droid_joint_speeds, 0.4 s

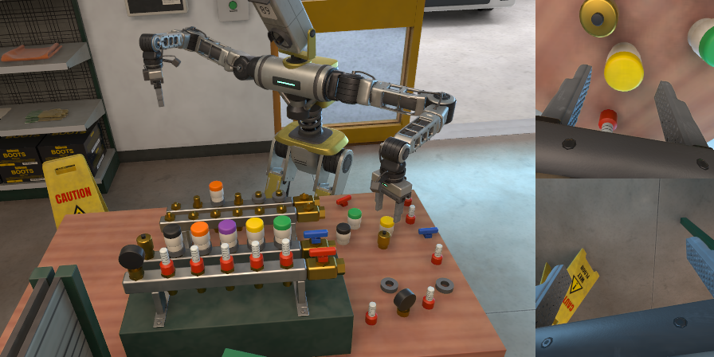R joints 17 104 1 108 -71 102 -121, 321 -440 1099, 0 0 -100, 65 76 0, 110. L joints 109 95 -112 103 -92 88 -13, 332 498 934, 0 0 -100, -36 -93 0, 61. Torso joints 412. Base. Camera 1384 872 1759, -67 -51 -54, -58 81 -5

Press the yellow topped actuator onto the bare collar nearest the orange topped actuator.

[-0.01, 0.00, 0.01, 0.00, 0.00, 0.00, 0.00, 0.00, -0.04, 0.00, -0.03, -0.02, -0.01, -0.08, -0.01, 0.44, 0.000, 0.000, 0.000, 0.000]
